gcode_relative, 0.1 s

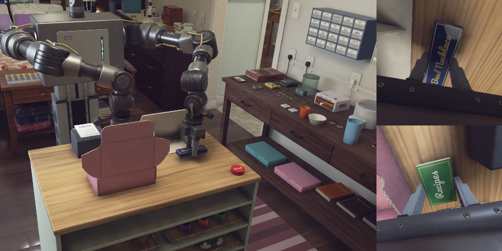R 504 -3 37, 0 0 -100, -100 1 0, 55. L 594 258 36, 0 0 -100, 100 -3 0, 40. Base. Camera 1722 -448 771, -77 47 -43, 49 87 7

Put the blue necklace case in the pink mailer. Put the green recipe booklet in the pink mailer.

T1 G91 G1 X-0.1 Y0.2 Z5.3 A0.0 B0.0 C0.0 S45.0
T2 G91 G1 X-0.1 Y-0.1 Z5.8 A0.0 B0.0 C0.0 S31.3
